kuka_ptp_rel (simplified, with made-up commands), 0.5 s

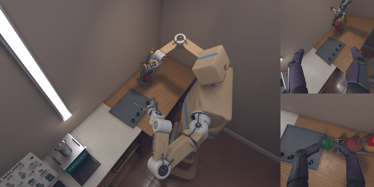R joints 102 33 -114 97 -56 -25 -116, 549 -265 276, 58 -4 -82, -6 -100 0, 22, tips 0 -18 145, 0 20 146. L joints 71 61 -30 141 -71 4 -168, 369 162 487, 48 -70 -53, -87 -43 -23, 126, tips 0 75 146, 0 -74 147. Torso joints 682. Base. Camera 196 754 1397, 20 -57 -80, -94 -34 0

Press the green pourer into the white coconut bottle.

R: PTP_REL {A1 6.23, A2 9.39, A3 -0.44, A4 -13.70, A5 3.77, A6 16.78, A7 -24.38}
R: GRIP(7.3)
